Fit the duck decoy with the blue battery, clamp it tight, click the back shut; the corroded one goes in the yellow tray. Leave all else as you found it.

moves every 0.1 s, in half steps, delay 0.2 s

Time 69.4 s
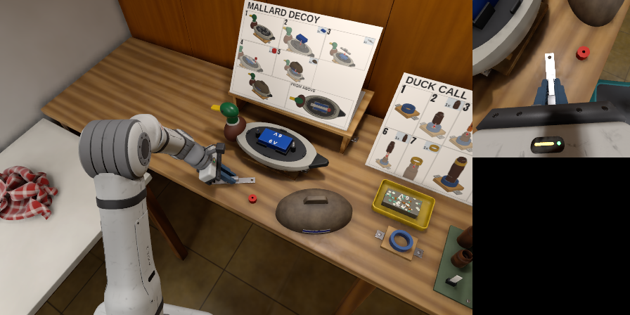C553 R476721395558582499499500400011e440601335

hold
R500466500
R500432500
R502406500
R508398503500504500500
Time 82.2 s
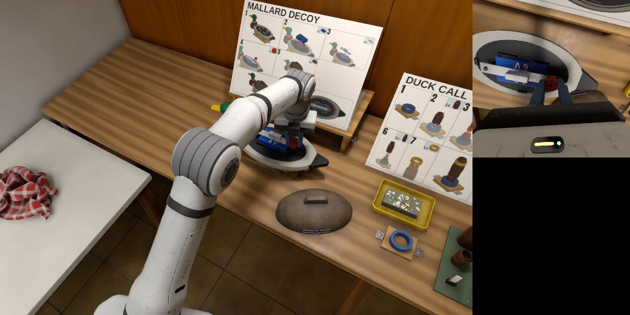C553 R524697409500600499597500475023e476611334

hold
R498502502502498500510
R498502502502498500509
hold
hold
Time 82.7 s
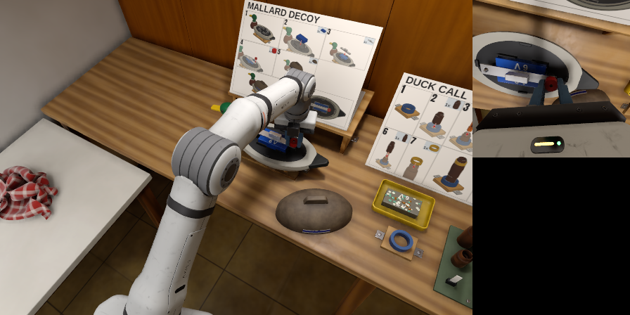C553 R524698409500600500597500474023e476611334

R500498500500490498500
R500498500500450498500
R500498500500406500500
R500498498500386500500
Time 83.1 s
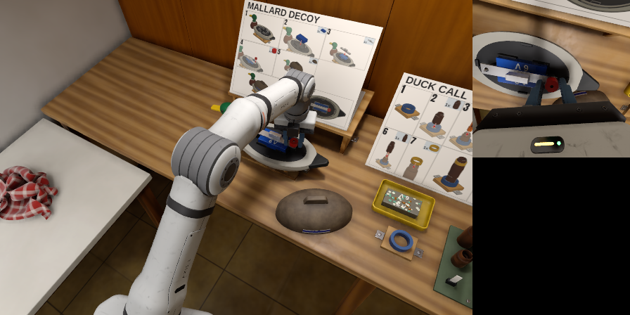C553 R524698409500600500597500477032e476611334

R500498500500382500500
R500498500500382500500
R500500500500382500500
R500500500500382500500
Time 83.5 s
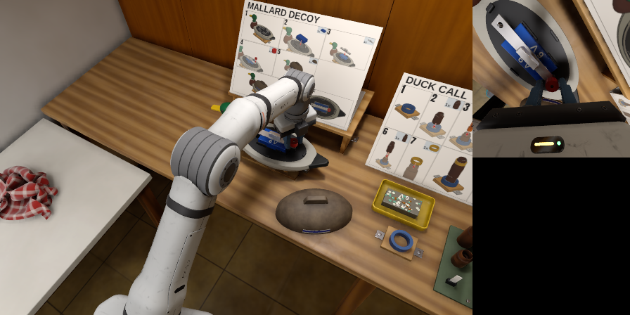C553 R524697409500600500586499552032e476610334

R500500500500382500500
R500500500500382500500
R500500498500382500500
R500498498500380500500
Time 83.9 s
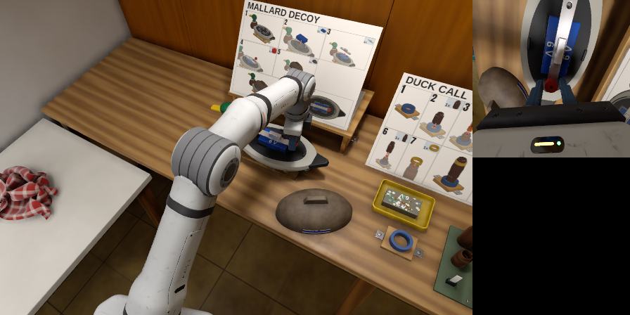C553 R524697409500600500515500599032e476611334

R500498500500380498500
R500500500500382498500
R500500500500382500500
R500500500500382500500
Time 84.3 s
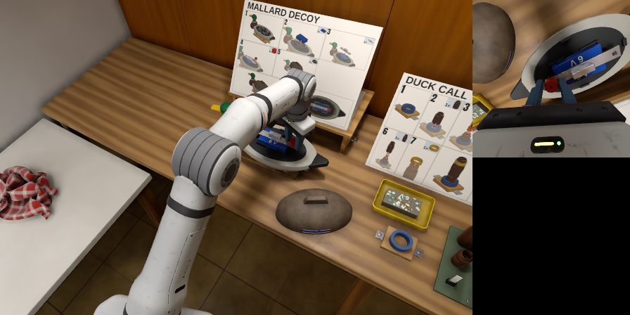C553 R524697409500600500433500574032e476611334

R500500500500382500500
R500498500500382498500
R500498500500382498500
R500500500500382500500
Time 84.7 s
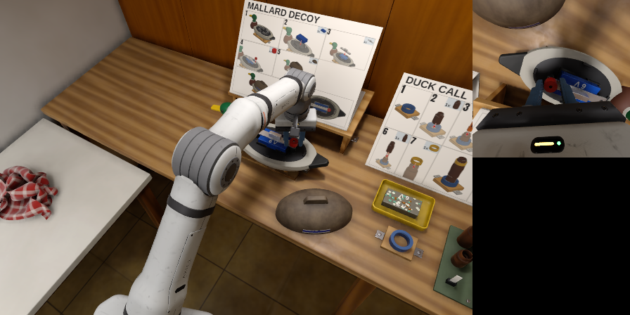C553 R524698409499600500400499495032e476611334

R500500500500382500500
R500500500500382500500
R500498498500380498500
R500500500500380498500
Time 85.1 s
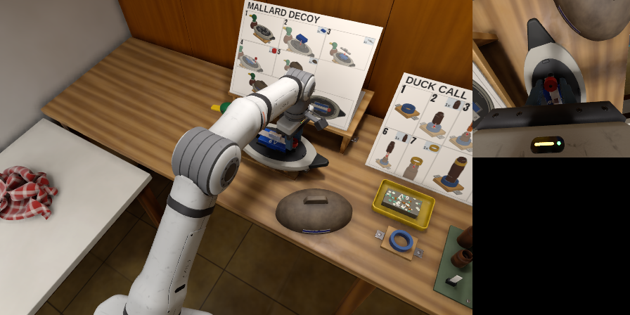C553 R524698409500600499440500420032e476611334

R500500500500386500500
R500500500500404500500
R500500498500426500500
R500498498500448500500
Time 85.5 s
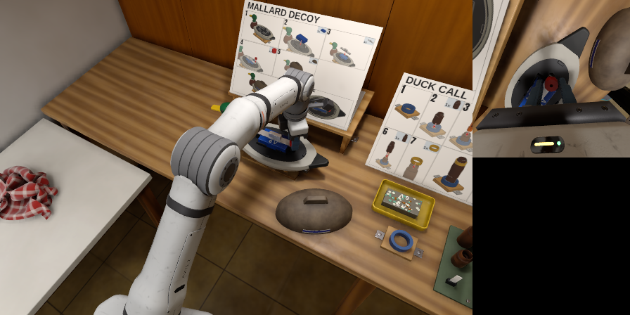C553 R524698409501600500524499403032e476611334

R500500500500466500481
R500500500500484500500
hold
hold
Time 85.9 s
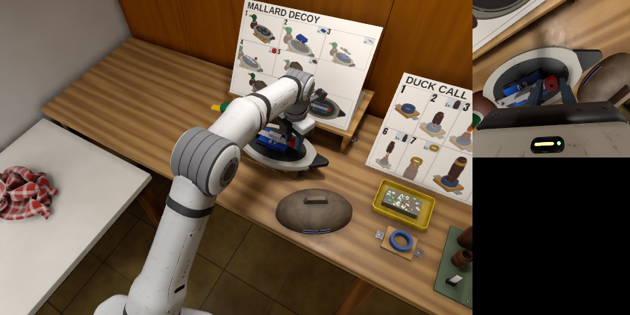C553 R524697409501600500562500421032e476611334

R498500500500508500490
R500500500500548500490
R500500500500592500490
R500500500500612500500
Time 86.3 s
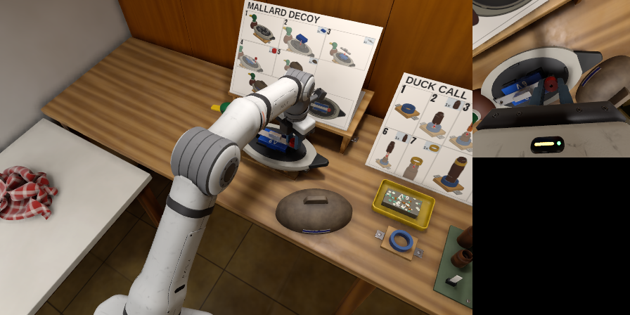C553 R524698409501600500562499421024e476611334

R500500500500616500500
R500500500500616500500
R500500498500616500500
R500500498500616500500
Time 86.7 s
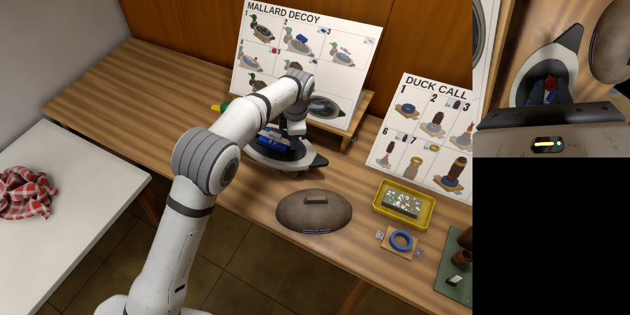C553 R524698409501600499491499400024e476611334

R500500498502618500500
R498500498502618500500
R497500496500616502500
R497500496500616502500
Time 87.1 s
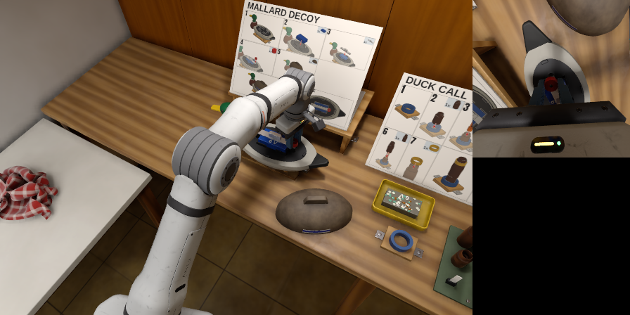C553 R524698409500600499418500443024e476611334

R497500496500618500500
R497500496500618502500
R496500497500616502500
R496500497500616502500
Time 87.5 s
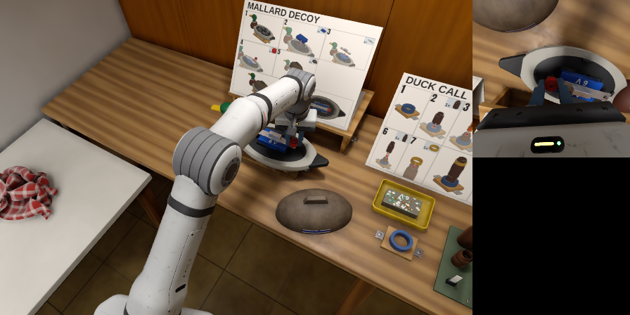C553 R524698409500600500404500526024e476611334

R496500497500616502500
R496500499500616502500
R494500499500616502500
R494500499500618502500
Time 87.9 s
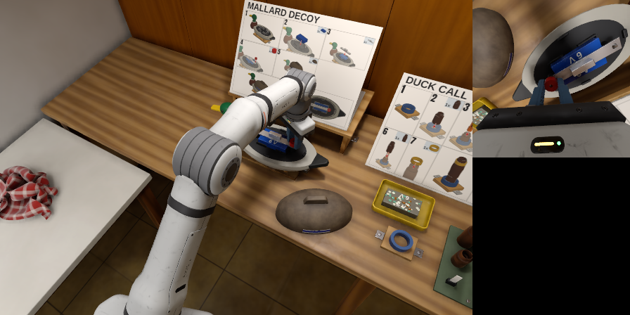C553 R525698409500600500458500591024e476611334

R494500499502618502500
R494500501502616502500
R496500501502616502500
R496500501502616502500
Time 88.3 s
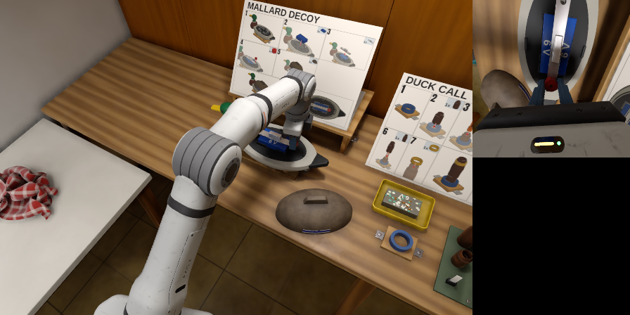C553 R525698409500600500542500591024e476611334

R496500501502616502500
R496500501502616500500
R496500501500610500500
R498500502500568500500
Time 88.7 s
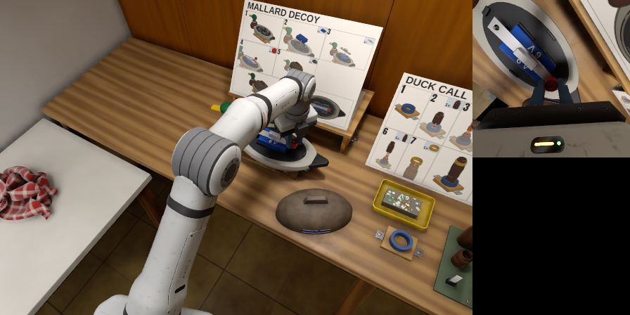C553 R524698409500600500596500527024e476611334

R498500502500524500500
hold
hold
R498498502500500500510
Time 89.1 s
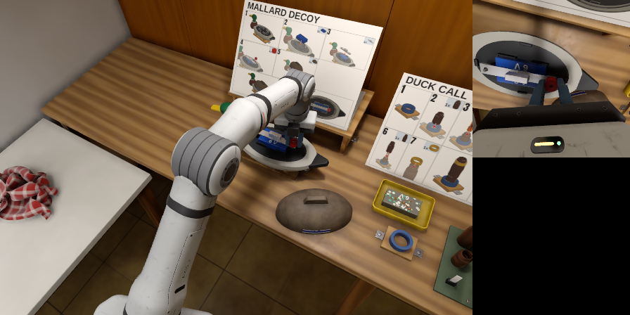C553 R524698409501600500597499475024e476611334

R498498502502500500508
hold
R498500498500498500500
R500500498500490500500
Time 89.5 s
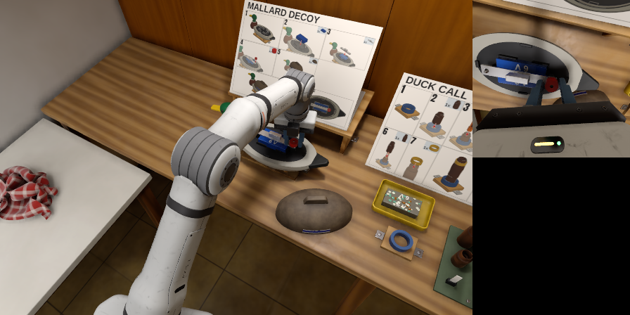C553 R524698409501600501597500474033e476611334

R500500500500450500500
R500500500500408500500
R500500500500386500500
R500500500500382500500
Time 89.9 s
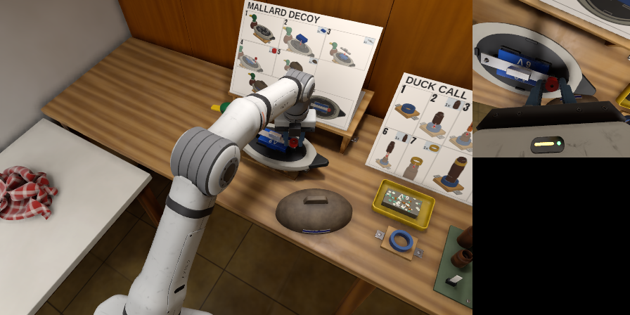C553 R524698409500600501600500499032e476610334

R500500500500382500500
R500500500500382498500
R500498498500380498500
R500498498500380500500
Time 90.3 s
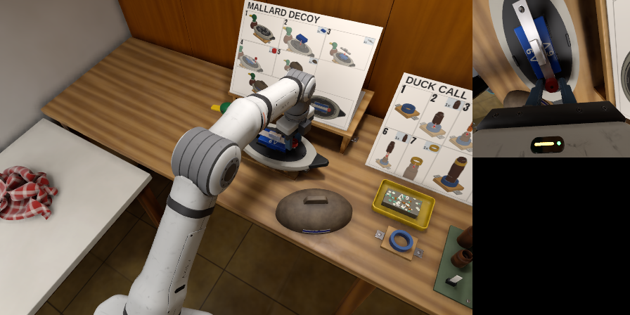C553 R524698409500600501565500576032e476611334

R500500500500382500500
R500500500500382500500
R498500500500382500500
R500500500500382498500
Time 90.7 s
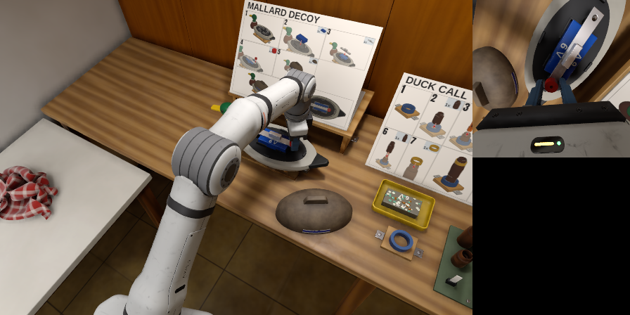C553 R524698409499600501482499598032e476611334

R500500500500382498500
R500498498500382500500
R500498498500382500500
R502500500500382498500
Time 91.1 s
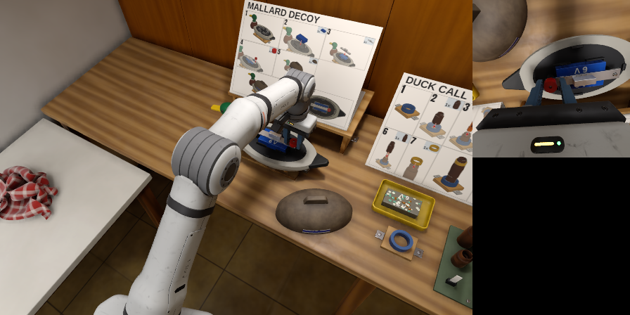C553 R524698409500600500412500548032e476611334

R500500500500380498500
R500500500500380500500
R500500500500382500500
R500500500500382500500
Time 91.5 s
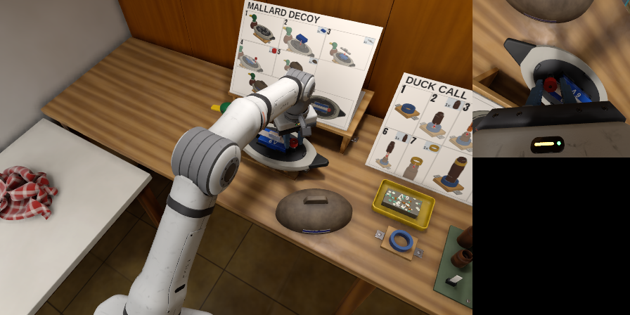C553 R524698409500600500407500462032e476611334

R500498500500382498500
R500498500500382498500
R500498500500382500500
R500500500500386500500
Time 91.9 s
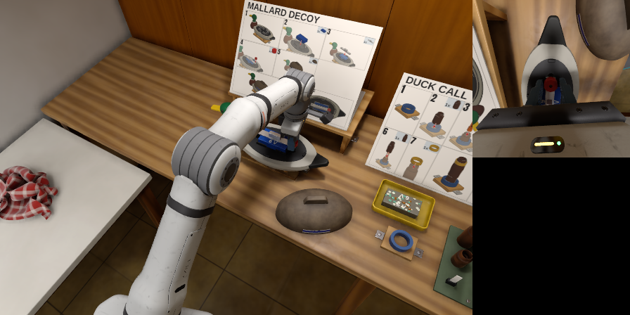C553 R524698409500600500470500405032e476611334

R500500500500404500500
R500500500500426500500
R500500500500448500500
R500500500500466500481
